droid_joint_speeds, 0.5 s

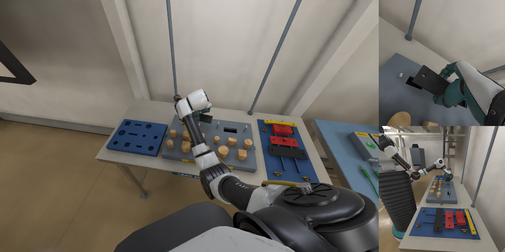R joints 28 1 86 -22 -85 36, 561 -303 110, -1 0 -100, 77 -64 0, 49, tips 15 15 124, 23 79 125, 7 79 125, -10 43 56, -22 42 51. Torso joints 448. Base. Head -23 49. Camera 63 -36 672, 61 -25 -75, -39 -92 0

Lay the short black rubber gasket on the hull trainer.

[0.00, -0.01, 0.01, -0.01, 0.00, 0.00, 0.64, 0.000, 0.000, 0.000, 0.000, 0.000, 0.000, 0.000, 0.000, 0.000, 0.000, 0.000, 0.000, 0.000, 0.000, 0.000, 0.000, 0.003, -0.075, 0.268, 0.00, 0.00]
